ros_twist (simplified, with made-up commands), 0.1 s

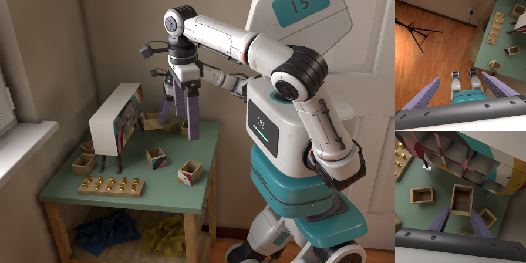R 345 -560 877, 33 -5 -94, -14 -99 1, 57. L 371 28 1163, 0 0 -100, 0 -100 0, 128. Base. Camera 568 879 1630, -22 -84 -49, -96 27 -4

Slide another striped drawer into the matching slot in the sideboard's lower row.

right_twist: {linear: {x: 0.064, y: -0.012, z: 0.053}, angular: {x: -0.02, y: 0.01, z: -0.78}}
right_gripper: {position: 0.047}
left_twist: {linear: {x: 0.000, y: 0.000, z: 0.000}, angular: {x: 0.00, y: 0.00, z: 0.00}}
left_gripper: {position: 0.128}
cmd_vel: {linear: {x: 0.000, y: 0.000}, angular: {z: 0.00}}
